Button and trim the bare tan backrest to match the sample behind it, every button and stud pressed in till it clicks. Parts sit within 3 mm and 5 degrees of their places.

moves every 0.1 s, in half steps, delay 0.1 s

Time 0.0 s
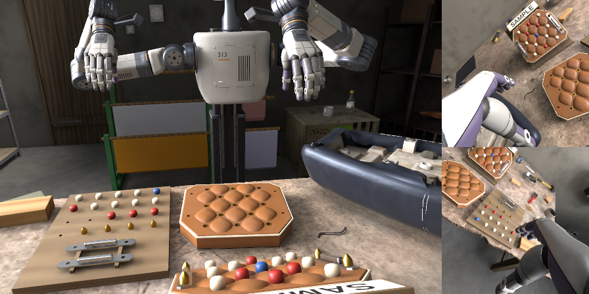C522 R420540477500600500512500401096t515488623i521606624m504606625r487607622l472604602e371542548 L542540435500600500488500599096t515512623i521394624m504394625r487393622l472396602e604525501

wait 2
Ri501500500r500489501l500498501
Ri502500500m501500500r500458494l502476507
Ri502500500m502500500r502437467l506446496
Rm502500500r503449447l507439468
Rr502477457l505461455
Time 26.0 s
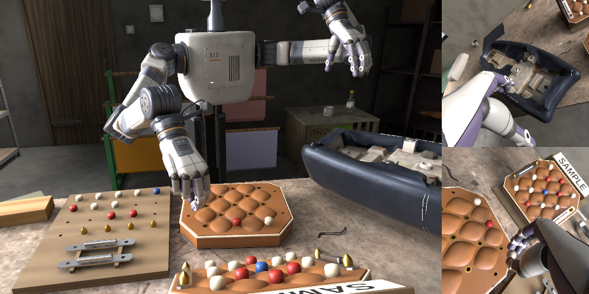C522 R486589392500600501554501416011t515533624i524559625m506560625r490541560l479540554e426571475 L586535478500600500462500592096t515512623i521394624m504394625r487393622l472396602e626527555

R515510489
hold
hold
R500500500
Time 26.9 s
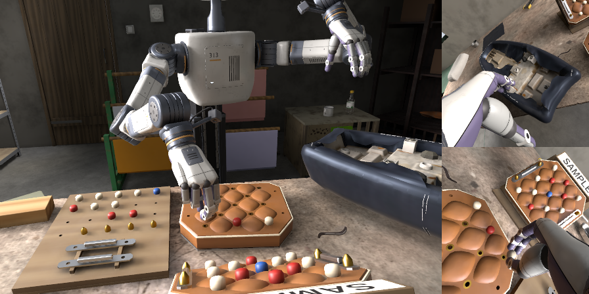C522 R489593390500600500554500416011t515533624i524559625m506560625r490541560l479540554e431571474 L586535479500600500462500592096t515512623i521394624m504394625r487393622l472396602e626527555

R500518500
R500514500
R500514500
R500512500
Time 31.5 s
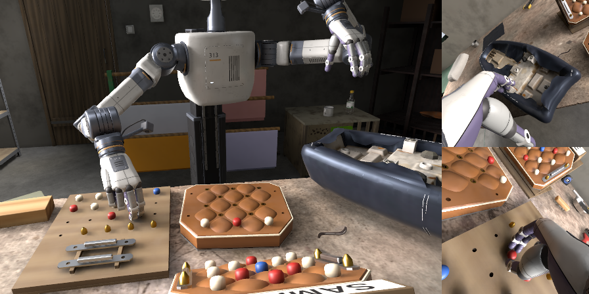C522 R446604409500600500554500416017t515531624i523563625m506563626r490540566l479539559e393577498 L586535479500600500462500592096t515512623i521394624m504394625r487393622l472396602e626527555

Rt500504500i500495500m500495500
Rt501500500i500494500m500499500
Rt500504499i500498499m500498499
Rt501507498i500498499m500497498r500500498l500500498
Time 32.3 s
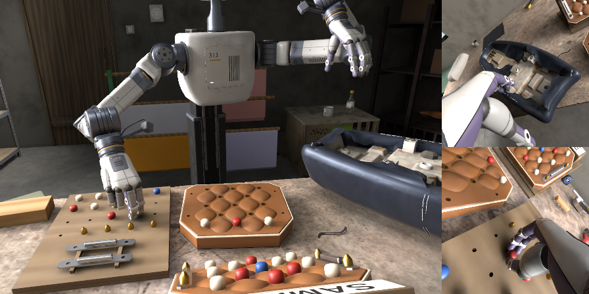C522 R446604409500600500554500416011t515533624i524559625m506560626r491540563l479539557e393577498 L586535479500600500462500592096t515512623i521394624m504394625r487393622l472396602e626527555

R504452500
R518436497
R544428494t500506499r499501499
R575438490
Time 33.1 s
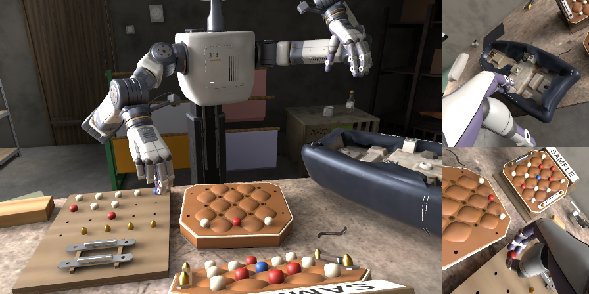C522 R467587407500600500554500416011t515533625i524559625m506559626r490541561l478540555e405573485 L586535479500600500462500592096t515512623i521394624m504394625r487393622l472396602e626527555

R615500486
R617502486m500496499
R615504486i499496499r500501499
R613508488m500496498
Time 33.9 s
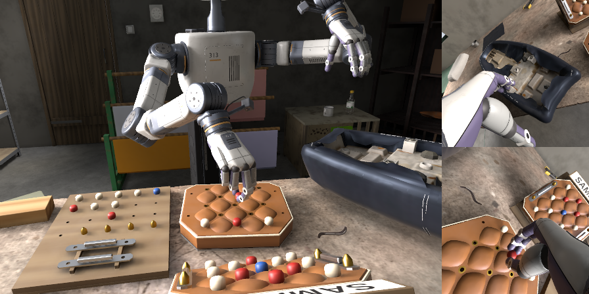C522 R510590401500600501554501416011t515533624i523558626m506559625r490542559l479540554e440573474 L586535479500600500462500592096t515512623i521394624m504394625r487393622l472396602e626527555

R522506497
hold
hold
hold
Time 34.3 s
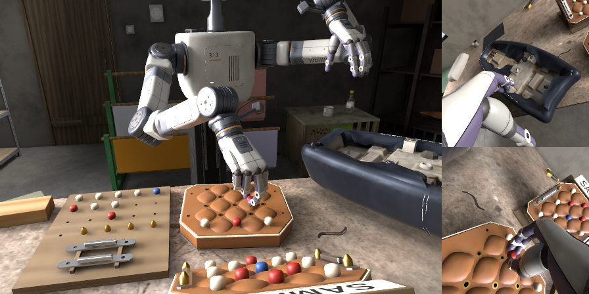C522 R514591401500600500554500416011t515533624i523558626m506559625r490542559l479540553e445573473 L586535479500600500462500592096t515512623i521394624m504394625r487393622l472396602e626527555

R502512502
R504524502
R502528502
R500522500
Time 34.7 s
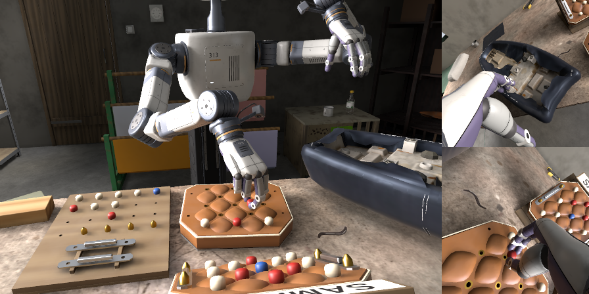C522 R515594401500600500554500416011t515533624i523558626m506559625r490542559l479540553e444574474 L586535479500600500462500592096t515512623i521394624m504394625r487393622l472396602e626527555

R500516500
R500516500
R500514500
R500512500
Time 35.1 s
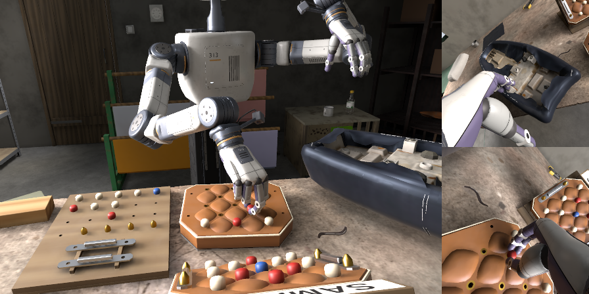C522 R515598401500600500554500416011t515533624i523558626m506559625r490542559l479540553e444575475 L586535479500600500462500592096t515512623i521394624m504394625r487393622l472396602e626527555

R500506500
hold
hold
Rt500503499i500498499m500498499
R500498500t500499500i500499500m500499500
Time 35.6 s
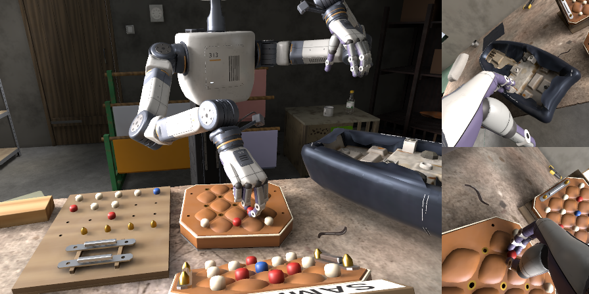C522 R515599401500600500554500416011t515533624i523558626m506559625r490542559l479540553e444576475 L586535479500600500462500592096t515512623i521394624m504394625r487393622l472396602e626527555

Rt500498500i500502500m500502500
R500494500t500496500i500505500m500505500
R500488500t500493500i500510500m500509500r500500502l500500502
R496478500t500495500l500499504
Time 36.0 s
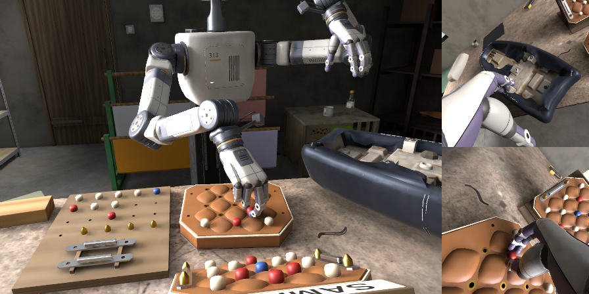C522 R515598401500600500554500416016t515530625i524560626m506561625r490542559l479540553e444576475 L586535479500600500462500592096t515512623i521394624m504394625r487393622l472396602e626527555

R484460501i500505500m500504500
R466446502i500501500r500500502l501499503
R432450504r500500502l500500502
R399466507r500500502
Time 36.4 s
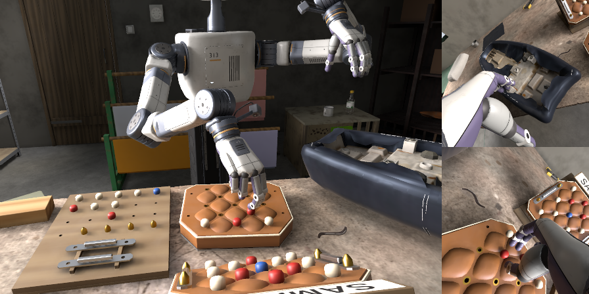C522 R512591401500600500554500416028t515525625i524568626m506568626r490542562l479539557e442574474 L586535479500600500462500592096t515512623i521394624m504394625r487393622l472396602e626527555

R379484509t500501500r500500502l500500501
R377496509
R375500509l501500501
R377500507r500499501
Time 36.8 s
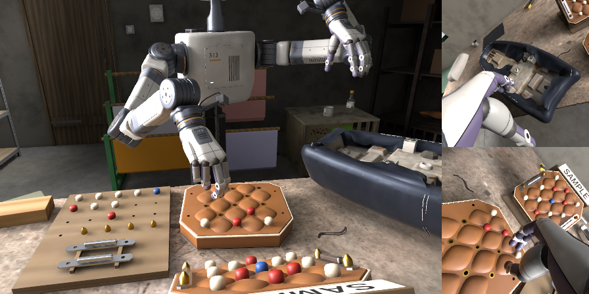C522 R490587403500600500554500416027t515526625i524568626m506568626r490542564l478539559e426574477 L586535479500600500462500592096t515512623i521394624m504394625r487393622l472396602e626527555

R379500509
R377502509r500499501
R375502509r500499501
R377504507
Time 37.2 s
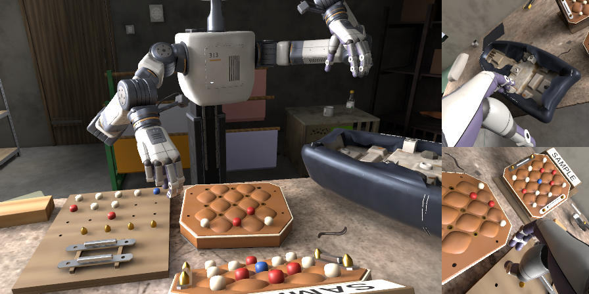C522 R466587405500600500554500416027t515526625i524568626m506568626r490541565l479539560e408574484 L586535479500600500462500592096t515512623i521394624m504394625r487393622l472396602e626527555

R381512508
R385520508
R405522507
R432520504
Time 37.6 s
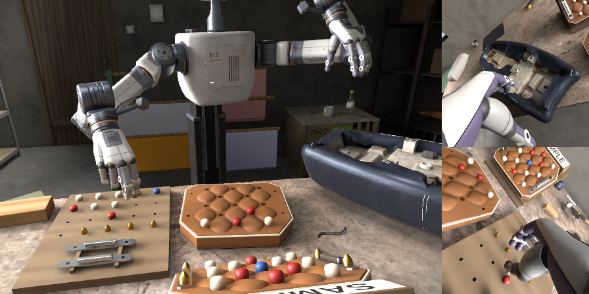C522 R442589406500600500554500416027t515526625i524568626m506568626r490540566l479539560e393571493 L586535479500600500462500592096t515512623i521394624m504394625r487393622l472396602e626527555

R464514502
hold
R500500500
hold
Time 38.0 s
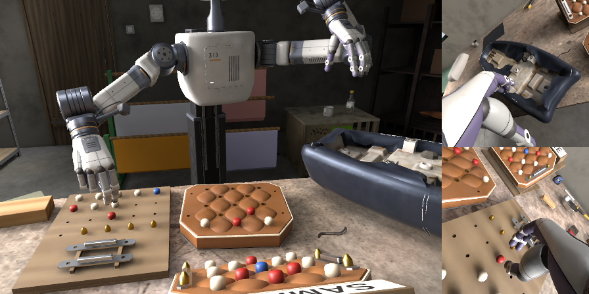C522 R433592407500600500554500416027t515526625i524568626m506568626r490540566l479539560e389570497 L586535479500600500462500592096t515512623i521394624m504394625r487393622l472396602e626527555

hold
R500524502
R500548502
R500560502
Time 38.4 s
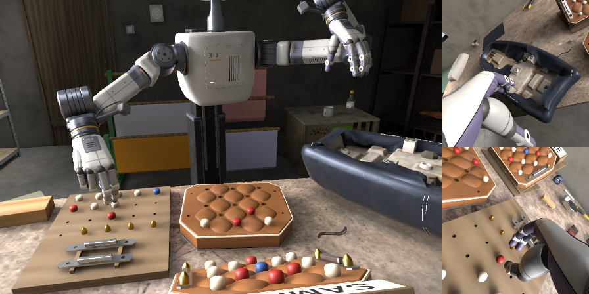C522 R433592407500600500554500416027t515526625i524568626m506568626r490540566l479539560e388571497 L586535479500600500462500592096t515512623i521394624m504394625r487393622l472396602e626527555

R500548500
R500534500
R500522500
R500514500
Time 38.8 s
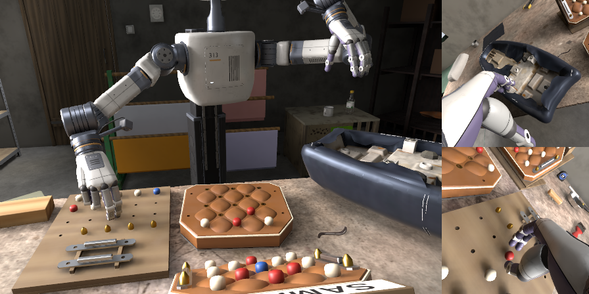C522 R433602407500600500554500416027t515526625i524568626m506568626r490540566l479539560e389574500 L586535479500600500462500592096t515512623i521394624m504394625r487393622l472396602e626527555

hold
hold
hold
Rt500505500i500494500m500494500
hold
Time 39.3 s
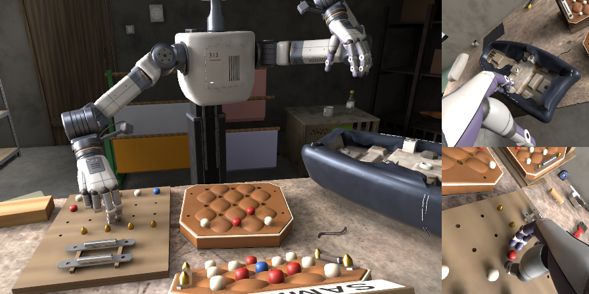C522 R433604407500600500554500416027t515526625i524568626m506568626r490540566l479539560e389575500 L586535479500600500462500592096t515512623i521394624m504394625r487393622l472396602e626527555

Rt500505500i500494500m500494500
Rt500505500i500494500m500494500
Rt500505500i500494500m500494500
Rt500505500i500493500m500494500
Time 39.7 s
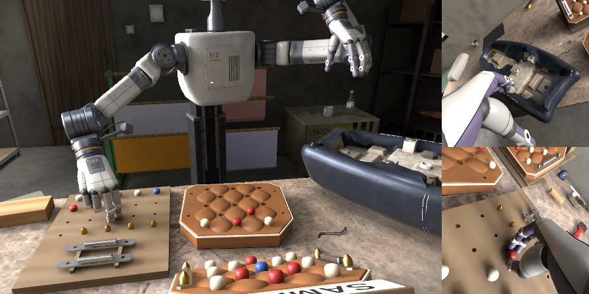C522 R433604407500600500554500416014t515532625i524561626m506561626r490540566l479539560e389575500 L586535479500600500462500592096t515512623i521394624m504394625r487393622l472396602e626527555

R500500500t500503499i500498499m500498499
Rt501508497i499497498m500497497r500500499l500500499
R500496500r500500497l500500497
R500488500m500497499
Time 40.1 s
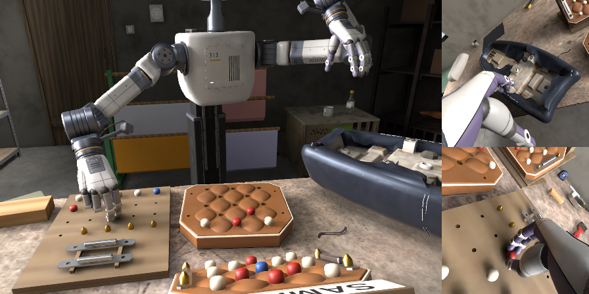C522 R433604407500600500554500416011t515532625i524558626m506559626r490540566l479539560e389575500 L586535479500600500462500592096t515512623i521394624m504394625r487393622l472396602e626527555

R500472500r500500497
R502456500i499496499r500500497l501500498
R516438497
R540426496t500506499m500496498r500501498l500501498
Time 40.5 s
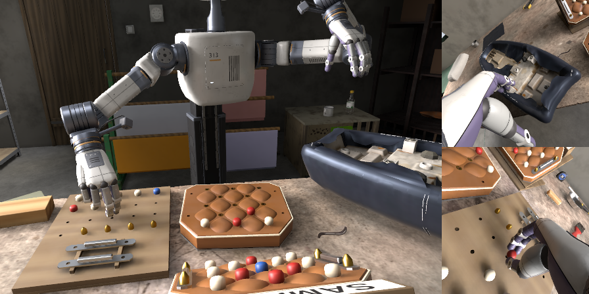C522 R433599407500600500554500416011t515533624i524559626m507559626r490540562l479539556e389573499 L586535479500600500462500592096t515512623i521394624m504394625r487393622l472396602e626527555

R566436494
R591460491
R605482490r500501499l500501499
R611494488
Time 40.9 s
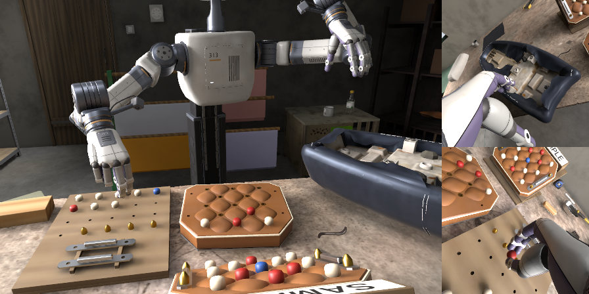C522 R445587406500600500554500416011t515532625i524558626m507559625r490541560l479540555e394571492 L586535479500600500462500592096t515512623i521394624m504394625r487393622l472396602e626527555

R611498488
R609502488
R609502488
R609504488
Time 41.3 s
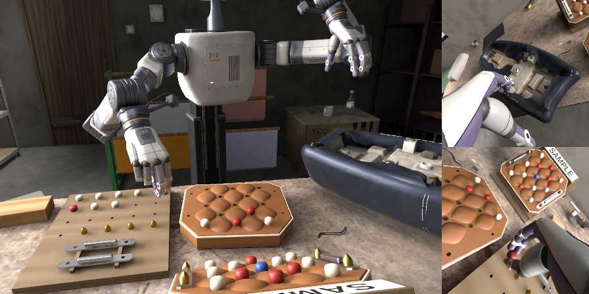C522 R466587404500600500554500416011t515532625i524558626m507559625r490541559l478541554e409573483 L586535479500600500462500592096t515512623i521394624m504394625r487393622l472396602e626527555

R607510490
R603516490
R591520491
R570520494
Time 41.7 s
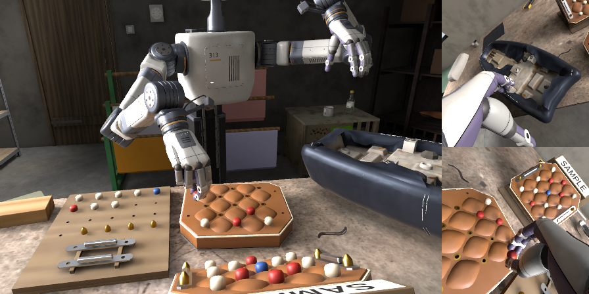C522 R487589401500600501554501416011t515532625i524558626m507559625r490541559l478541554e424574477 L586535479500600500462500592096t515512623i521394624m504394625r487393622l472396602e626527555

R544514496
R518508499
hold
R498500500
